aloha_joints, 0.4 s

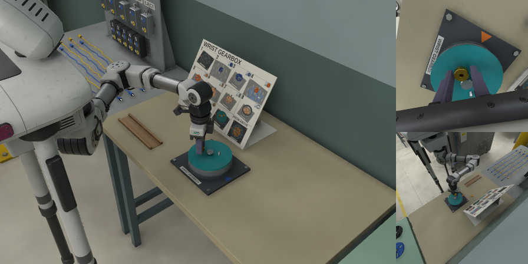R joints -44 90 81 125 85 97 152, 615 -119 88, 0 0 -100, 79 62 0, 31. Torso joints 626. Base. Camera -62 -958 998, 49 62 -62, 78 -63 -2
[-0.776, 1.569, 1.414, 2.174, 1.482, 1.698, 2.645, 0.28, 0.626, 0.000, 0.000, 0.000]

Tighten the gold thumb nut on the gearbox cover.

[-0.780, 1.592, 1.426, 2.175, 1.471, 1.675, 2.140, 0.28, 0.626, 0.000, 0.000, 0.000]
